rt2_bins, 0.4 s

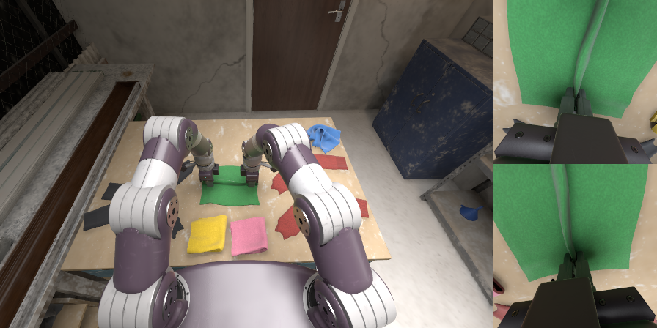R 510 -22 836, 0 0 -100, 100 0 0, 9. L 514 155 835, 0 0 -100, -100 0 0, 9. Base. Head 0 52. Camera 16 0 1602, 62 0 -79, 0 -100 0

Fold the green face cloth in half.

0 128 128 128 128 128 128 238 128 128 128 128 128 128 235 128 128 128 128 128
